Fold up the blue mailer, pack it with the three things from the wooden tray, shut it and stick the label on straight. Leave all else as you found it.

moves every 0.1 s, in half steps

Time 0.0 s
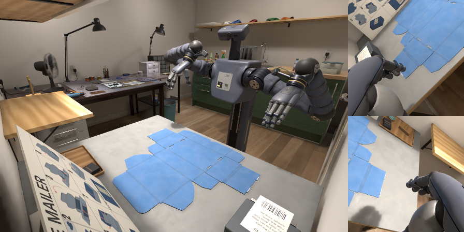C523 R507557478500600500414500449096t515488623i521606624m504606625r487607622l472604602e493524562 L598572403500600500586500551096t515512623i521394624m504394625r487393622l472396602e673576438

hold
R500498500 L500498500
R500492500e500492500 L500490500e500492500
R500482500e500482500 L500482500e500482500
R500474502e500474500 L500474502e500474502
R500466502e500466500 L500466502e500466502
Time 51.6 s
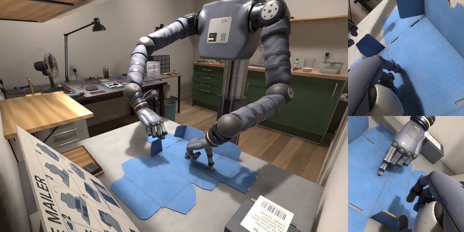C523 R481594402510599490571486431014t518527607i517567608m506543574r490540566l478539560e461507486 L522610386498600499576501436072t515513623i515395624m506457574r490460566l479461560e602550412

R481498586502500502500 Lt502483504
R475496607502500502500
R479496607 L511544507t502484503
R479498603504500500500 Lt502485503
R480502597504500502500
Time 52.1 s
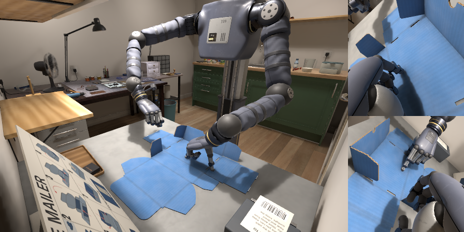C523 R476592430508599491571488431013t518527607i517567608m506543574r490540566l478539560e446499509 L522610386498600499577501436072t515513622i515396624m506457574r490460566l479461560e602550412

R480522580 L511544507t502486504
R478550563 Lt502487503
R478580540
R478594520 Li504512503
R488584505 Lt503487503
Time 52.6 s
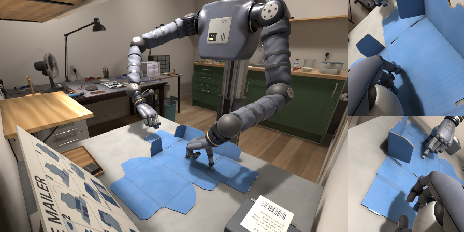C523 R471606446508599492572489431013t518527607i517567608m506543574r490540566l478539560e447508521 L522610387498600499577501436072t515514622i515396624m506457574r490460566l479461560e602550412

R498560496502500500500 Li504511503
R509530487
R514510478 Li503512503
R518506478 Lt502488503
R518504478t499500500
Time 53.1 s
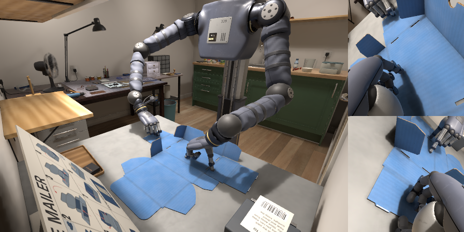C523 R473613444507599493571490431015t518525607i517567608m506543574r490540566l478539560e450513517 L522610387498600499576501436072t515514622i515396624m506457574r490460566l479461560e602550412

R518496480 Lt503488503i504513503
R518486480t499503499
R518474480t499505498
R518466478t499507496
R523464473t499510494 L513544507t502488503
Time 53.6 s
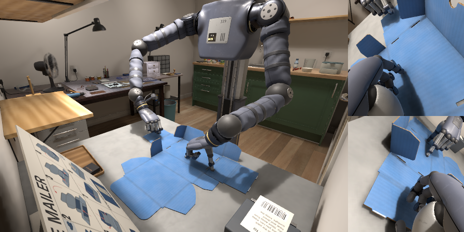C523 R474609443507600493571490431021t518519610i517567608m506543574r490540566l478539560e448509517 L522610387497600500576502435073t515514622i516397624m506457574r490460566l479461560e602550412

R523468473t499512493
R507482489t499513493 Lt502488503
R487504507t498514493
R474528519498498496500t499512494 L513546507
R472538519495500494500t499508497
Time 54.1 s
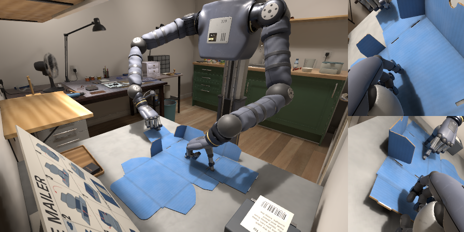C523 R473606444508599492572489431010t516531602i517567608m506543574r490540566l478539560e447508519 L522610387498600499577501436073t515514622i515396624m506457574r490460566l479461560e602550412

R481530512t500501500 L513546507t502489503
Rt501495504
R496502496t501493505
L511546505t502489503
Li503512503
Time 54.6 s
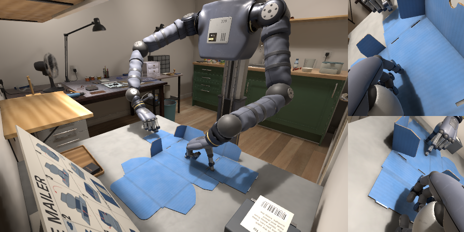C523 R470610447509599490571487431013t517528606i517567608m506543574r490540566l478539560e448511522 L522610387497600500577502436073t515514622i516396624m506457574r490460566l479461560e602550412

L513546507t502489503
R497504494 Lt502489503
hold
L513546505
R499502494 Lt502490502
hold
R499502492
Lt501491502
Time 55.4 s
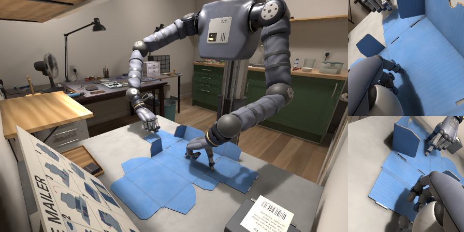C523 R471609446509599490571487431013t517527606i517567608m506543574r490540566l478539560e448511522 L522610386498600499576501436073t515514622i516396624m506457574r490460566l479461560e602550412

Lt501492502
hold
R498504496
R497516494
R499528494 Lt501493501
R505524489
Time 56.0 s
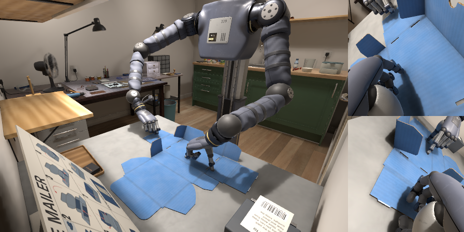C523 R471613446509599490571487431013t517527606i517567608m506543574r490540566l478539560e449513521 L522610386498600499576501436073t515514622i516396624m506457574r490460566l479461560e602550412

R510512485
R510504481 Lt501493501
R510502483 Lt501494501
R510490483
R512474483502500500500 Li502513503
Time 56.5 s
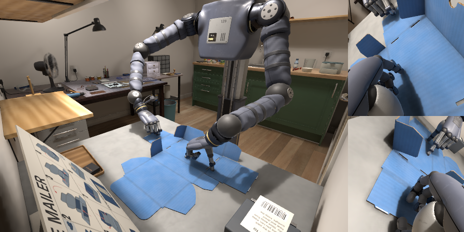C523 R473612444509599491571487431017t518524609i517567608m506543574r490540566l478539560e450513519 L522610386498600499576501435073t515515621i516396624m506457574r490460566l479461560e602550412

R516460478500500498500t499503498
R523452473498498496500t499504497
R534446464497498494500t499506496 Li502512503
R544442455497498494500t499508495
R551440446497498494500t499508496
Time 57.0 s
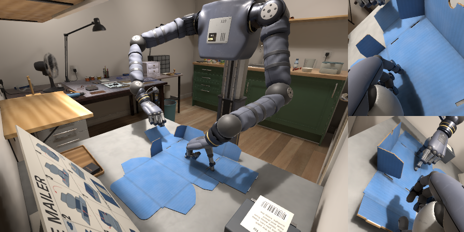C523 R481597438511599488571484432013t517527605i517567608m506543574r490540566l478539560e446504517 L522610387498600499576502435074t515515621i515397624m506457574r490460566l479461560e602550412

R551442446 Li503512503
R553444444t500499501
R560452439t500497502
R565470433 Lt502493501
R563486431
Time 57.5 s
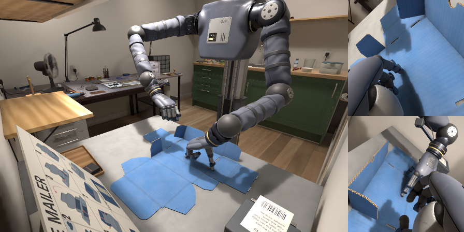C523 R497584423512599488571483432013t517527606i517567608m506543574r490540566l478539560e448493502 L522610387498600499576501435073t515515621i515396624m506457574r490460566l479461560e602550412

R538494456
R501492490
R461490530 L511544507
R429488556
R416488567 Lt502493502
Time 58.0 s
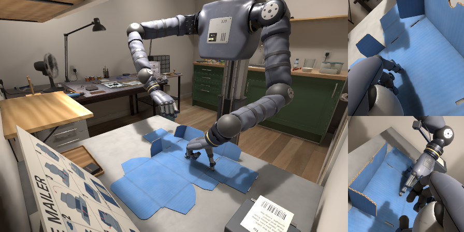C523 R491581428512599488571483432013t517527606i517567608m506543574r490540566l478539560e446490504 L522610386498600499576501435073t515515621i515396624m506457574r490460566l479461560e602550412

R420490567 L511544507502502496500
R448494542
R479500510
Lt502492502
hold
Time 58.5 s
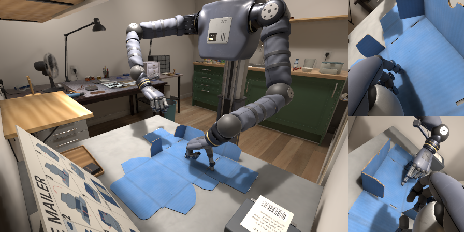C523 R482579436512598488571483432014t517527606i517567608m506543574r490540566l478539560e442489517 L522610387498600499576501435074t516515621i515396624m506457574r490460566l479461560e602550412

hold
hold
hold
R495504494
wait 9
Li503512504
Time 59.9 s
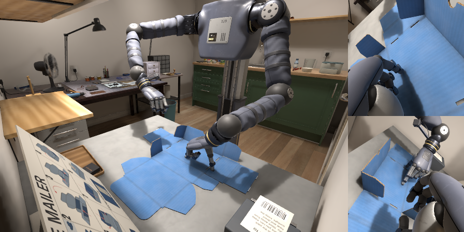C523 R482579436512599488571483432014t517527606i517567608m506543574r490540566l478539560e442489517 L522610387498600499576501435073t516515621i515396624m506457574r490460566l479461560e602550412

hold
R496506496
R477532512504502504500 Lt501493502
R459564530507502507500
R455584535507500507500 Li503510503
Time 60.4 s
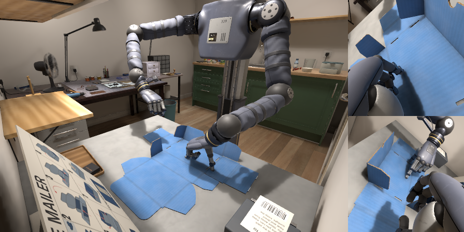C523 R478586440509599490571486431014t517527606i517567608m506543574r490540566l478539560e443492518 L522610387498600499576501435073t516515621i515397625m506457574r490460566l479461560e602550412

R461592528506500503500
R470600521504500502500 Li504509502
R477602514 Li504508502
R488582505 Lt502493501i504507502
R497556494 Lt501493501i503506502
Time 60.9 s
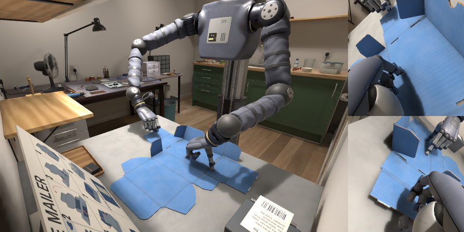C523 R471610446508599493571489431014t517527606i517567608m506543574r490540566l478539560e448510519 L522610387497600499576501435073t516515621i516398625m506457574r490460566l479461560e602550412

R508530485 Li503505501
R516514478
R520506476 Lt502493502i503504502
R521502474
R524494475t500502500 Li503503502
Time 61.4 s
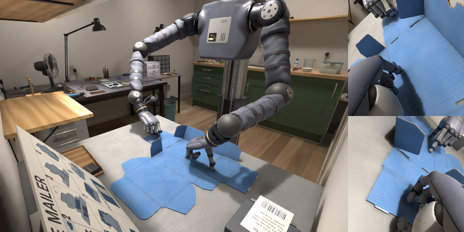C523 R473613444506600493571490430017t518523607i517567608m506543574r490540566l478539560e450512516 L522610387497600499576501435073t515515621i515397625m506457574r490460566l479461560e602550412

R522484478t499504499 Lt502493502
R522476478t499507497 Lt502492502i503503501
R524468475t499509495 L513544507i503502501
R527464471t499512493 Li502501501
R529466471t499515492
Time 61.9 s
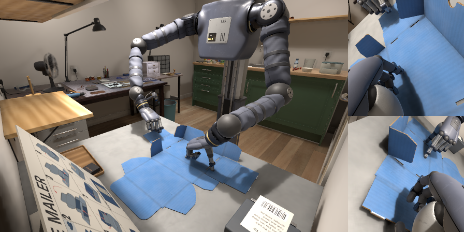C523 R475607442506600493571491430023t518517610i517567608m506543574r490540566l478539560e447506515 L522610387498600499576501435073t515515621i515397624m506457574r490460566l479461560e602550412

R513480487t499516491 Lt502493501i503501500
R491500507t499517492
R474526519498498496500 Li504500500
R468542523497500494500t500507498
R477546514497500494500t500502500 L511544507
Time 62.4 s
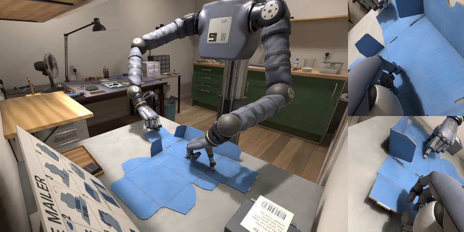C523 R472608445509599491571488431006t517534601i517567608m506543574r490540566l478539560e447509520 L523610386499600498576500435073t515514621i515395624m506457574r490460566l479461560e602550412

R490542503t500495503 L509544507
R503528492t501493505 Li503501501
R508512485 Lt503494501
R510504483t500497502 Li503500500
R510502483
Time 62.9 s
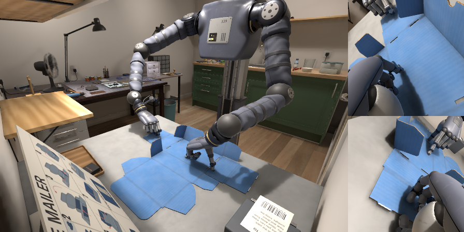C523 R473613445510599491571487431013t517527606i517567608m506543574r490540566l478539560e450514519 L523610386499600498576500435073t516513621i516394624m506457574r490460566l479461560e602550412

R510490483t500499500
R510474483502500502500 L511544509
R516460478500500500500t500502499 Lt502494502
R521454474498500496500 Lt502493502
R531446467497500494500t499504498
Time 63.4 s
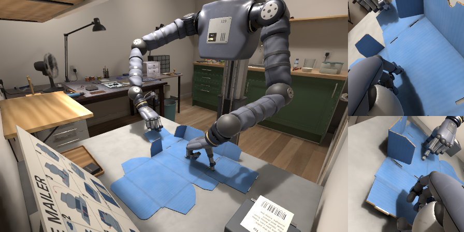C523 R475605442509599490571486431017t518524608i517567608m506543574r490540566l478539560e447508518 L522610386498600498576500435073t516515621i515396624m506457574r490460566l479461560e602550412

R540442458497500494500t499505498 L511544507i503499500
R547440451t499505498
R549438447500500498500 Li503498500
R554444442500500498500t500504499
R560454437
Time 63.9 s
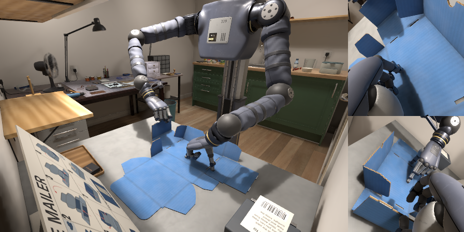C523 R488589431512599488571483431013t517527606i517567608m506543574r490540566l478539560e446496509 L523610386499600498576500435073t515513622i515394623m506457574r490460566l479461560e602550412

R565470431
R565484431t500502500 Lt503495501
R538492458t500501501
R501494490t500500501 Li502501501
R461492528t501499501
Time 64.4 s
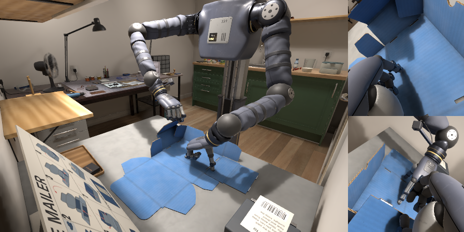C523 R500583420512599488571483431011t517529606i517567608m506543574r490540566l478539560e450491496 L523610386499600498576499435073t516513622i515393623m506457574r490460566l479461560e602550412

R431488555 Lt503496501i502502501
R417488569t501499500
R420490565t500499500
R448494540
Re495504529
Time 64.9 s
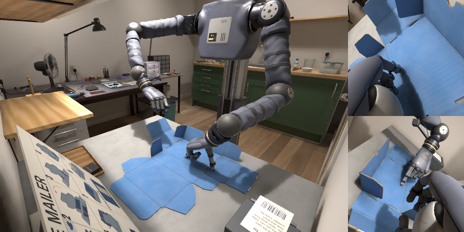C523 R482579436512598487571483431013t517528606i517567608m506543574r490540566l478539560e442488516 L523610386499600498576500435073t515513622i515394624m506457574r490460566l479461560e602550412

R495504494t500499500
hold
Li502502501
hold
Li503502501
hold
R499502490498500500500
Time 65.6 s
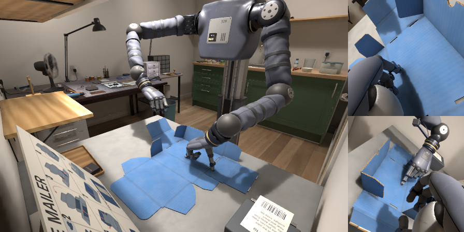C523 R482579436512598488571483431014t517527606i517567608m506543574r490540566l478539560e442489517 L523610386499600498576500435073t515513622i515394624m506457574r490460566l479461560e602550412

R504496477494502499500
R508490461486504497500e502508498
R512482442478508498500e504516496
R514472426472512497500e505524493
R515464416468516497500e507530493
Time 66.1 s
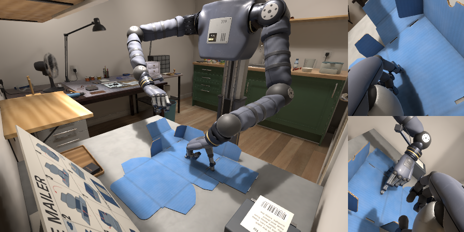C523 R486573422512594468565468431014t517527606i517567608m506543574r490540566l478539560e443493516 L523610386499600498576500435073t516513622i515394624m506457574r490460566l479461560e602550412

R509458409464520502500e509536493
R498454406464526504500e512542497
R487454411468534505500 Li502502501
R476460420477540506500e518554498
R467470435487540507500e520556498
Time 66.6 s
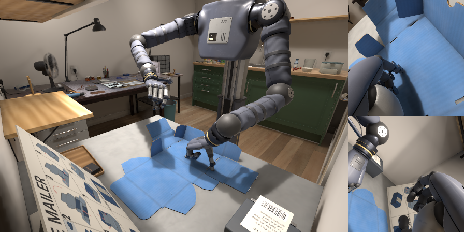C523 R484560400495582443546452426014t517527606i517567608m506543574r490540566l478539560e447503514 L523610386499600498576500435073t515513622i515394624m506457574r490460566l479461560e602550412

R459484454499540508500e522558500
R457500474509538509500e524558503
R461514494521532508500e526556503
R467528511531522505500e527552505
R482536524538510502500e527548505
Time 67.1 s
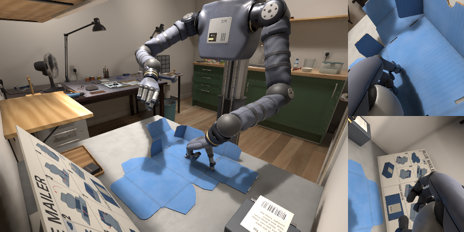C523 R474562399476589462527468409014t517527606i517567608m506543574r490540566l478539560e453517514 L523610386499600498576500435073t515513622i515394624m506457574r490460566l479461560e602550412

R498536534542498498500e527544505 Li503503501
R513534543542488494500e525540505
R523530546537480490500e525538507
R529522547533474487500e523534508
R531514545527472485500e521528508
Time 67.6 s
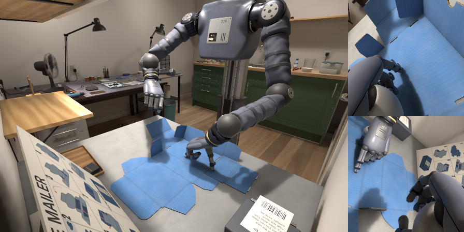C523 R480569414486599491540497409014t517527606i517567608m506543574r490540566l478539560e460528516 L523610386498600498576500435073t516513622i515394623m506457574r490460566l479461560e602550412

R532508539521470486500e519524506
R529502531514472484500e517522504 Li502504502
R523500526511474487500e514518503
R516500518507480489500e510512503
R509500509505488491500e506506501
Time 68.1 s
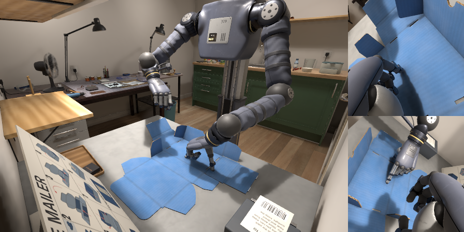C523 R487569423499600499560500420014t517527606i517567608m506543574r490540566l478539560e464533518 L523610386499600498576500435073t516514622i515394624m506457574r490460566l479461560e602550412

R502502502504494496500e504504500
R498504496 Li502504502
hold
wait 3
R503510490t500497500i500503500 L509522507
R508518483t498488502i499512500 L513500505t501486504i501506502
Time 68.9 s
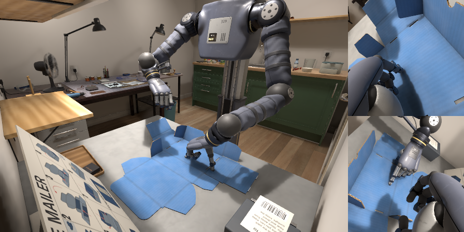C523 R488570423500600500561500421015t517526606i517568608m506543574r490540566l478539560e464534517 L523610387499600498576500435073t514513622i514394623m506457574r490460566l479461560e602550412

R512522483t497484509i498519512 L524472496t501482502i501513502
R515518486t498482515i498524517 L539444484t500481495
R515518490t499476514i499524512 L552424475t499489491i499512495
R515518490t501478507i500516503 L559422472t500489484i499511489
R513520489i501508500 L562438479504500504500t501489487i501513483
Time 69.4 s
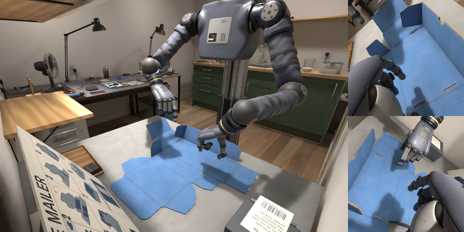C523 R492575419500600500561500421064t515494624i515603624m506543575r490540566l478539560e467536514 L534595382499600499576500435038t516489615i515414620m506457574r490460566l479461560e613547409

R513520487t500494499 L564458493509498507500t501487492i501511488
R515520486 L564484515515498512500t501491497i502510493
R515520488 L564506536520498520500t500496499i501510498e561506548
R513520491 L563520548521496524500i501505500e559510562
R513522489 L564526552523496524500t500501500i500504500e557508564
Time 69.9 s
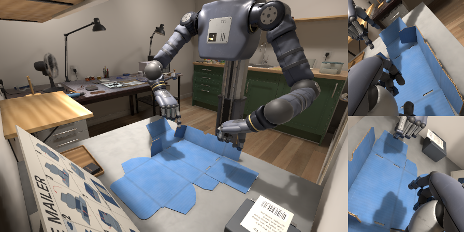C523 R495580416500600500561500421072t515488623i516605624m506543575r490540566l478539560e470537511 L550591388484598512576520438017t517476606i517431607m506457574r490460566l479461560e630546417

R513524487 L564528552522496522500i500502500e549504561
R513524487 L561528550522496522500t500497500
R515524486 L561528550523496524500t500496499i500504499l500500499
R515528488 L559524546520496522500t501487496i502513495m500500497r500500497l501500497
R515528488 L537516530513498513500t500498499i500503499m500499500r501500500l500500499
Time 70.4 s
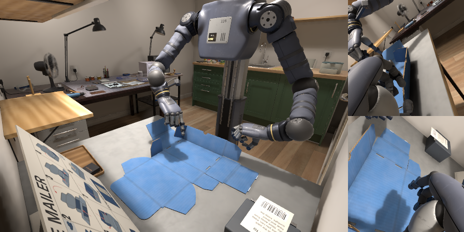C523 R499586412500600500561500421072t515488623i516605624m506543575r490540566l478539560e474539508 L566597402463588530571548447009t517471605i518438606m506457573r490460565l479461559e641547433

R515528486 L511506511505500506500t500502502i499495502m500500501r500500501
R513530487 Lt500505502
R515530486
R515530488 Lt500501500i500499500
R515528486
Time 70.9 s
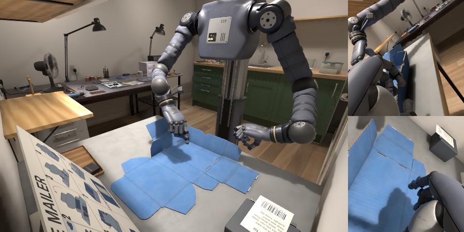C523 R503594409500600500561500421072t515488623i516605624m506543575r490540566l478539560e479541504 L567598403461586532569550448013t517473606i517433608m506457574r490460566l478461559e641547435

R515528486
R515530486
R513530489
R509530493
R506532497
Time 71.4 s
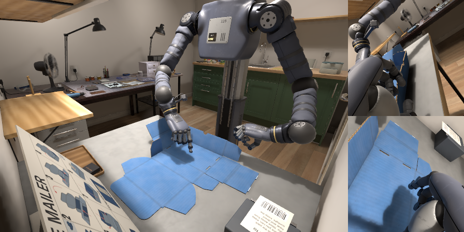C523 R507602405500600500561500421072t515488623i516605624m506543575r490540566l478539560e483542500 L567598403461586532569550448013t517473606i517433608m506457574r490460566l478461559e641547434

R502534500
R500534500
R500532500
R500520500
hold
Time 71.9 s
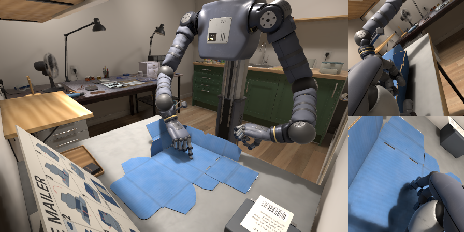C523 R507610405500600500561500421073t515487623i516605624m506543575r490540566l478539560e486543499 L567598403461586532569550448013t517473606i517433608m506457574r490460566l478461559e641547434

hold
R498506502
Ri499501500
Rt500502501
R498510502
R498516502
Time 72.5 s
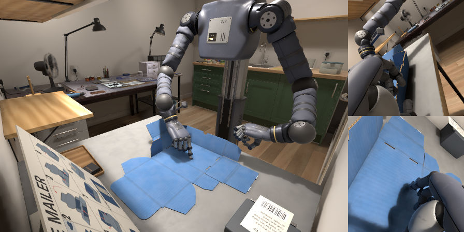C523 R507610405500600500561500421072t515487623i515605624m506543575r490540566l478539560e486543499 L567598404461586532569550448013t517473606i517433608m506457574r490460566l478461559e641547434

R498520502
R498526502i500502499
R496530504t500504501
R496534504
Ri501504499
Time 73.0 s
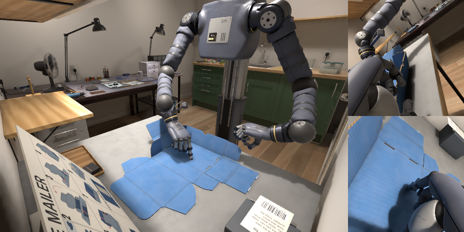C523 R507610404500600498561498421074t515484621i515603624m506543575r490540566l478539560e487543498 L568598404461586531569550448013t517473606i517433608m506457574r490460566l478461559e641547434

Rt501507503
Ri501505498
R497534506t500508503i500505498
Rt500509502i500505498
R497536506i500506498 L493502489
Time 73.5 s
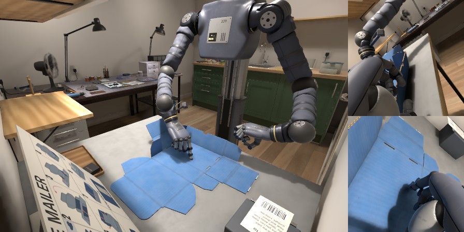C523 R507610405500600498561499421075t515484622i515604624m506543575r490540566l478539560e487543498 L568598404461586531569550448013t517473606i517433608m506457574r490460566l478461559e641547434

R497538506t500510503 L482504478500500500500
Rt500511503 L470508467498500500500
L463514458
Rt500512503 L455508456
Rt500513504 L445490457
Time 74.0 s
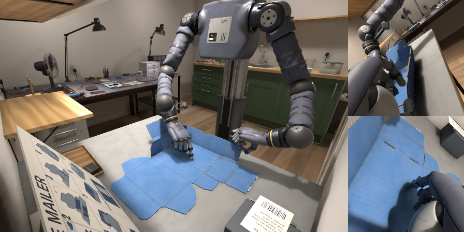C523 R507610405499600499561500421076t515484622i515608623m506543575r490540566l478539560e487543498 L561599396461587531569550448013t519472605i517433608m506457574r490460566l478461559e634549427

Rt500514504i501501500 L432486469498500498500
R496538504t501514504 L422496486495500492500t498501502
Rt501515504i502500500 L420506508495500488500t499501503
L424518528493500487500t501502503
Rt500516504i501500500 L434532545493500487500
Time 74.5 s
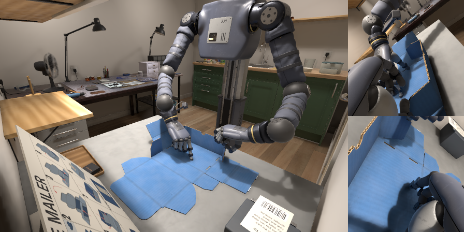C523 R507610404499600499561499421076t515484622i515607623m506543575r490540566l478539560e487543498 L543596393467591525573541445011t514470604i517433608m506457574r490460566l478461559e624550422

Rt500517505i501500500 L447538556493500489500t504504505
Rt500518505 L467526554493500493500t503502502
Rt500518505 L488526556t502501501
Rt499519505i500499500 L496520543t501500500
hold
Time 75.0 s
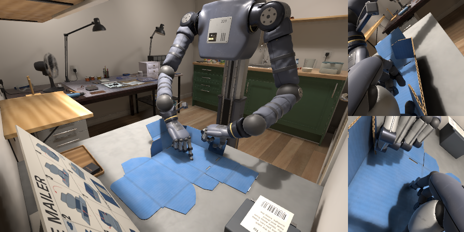C523 R507610404500600499561499421075t515485622i515607623m506543575r490540566l478539560e487543498 L536603408473594521575534443016t518475608i517433608m506457574r490460566l478461559e623554430

Rt500519505 L500496482502500502500t500498499
Rt500520505 L503480449504500504500
R497540506i501499501 L511468436509500509500t500498498
Rt500521505 L522460445516500518500
Rt500522505 L536452462516500518500t499500499
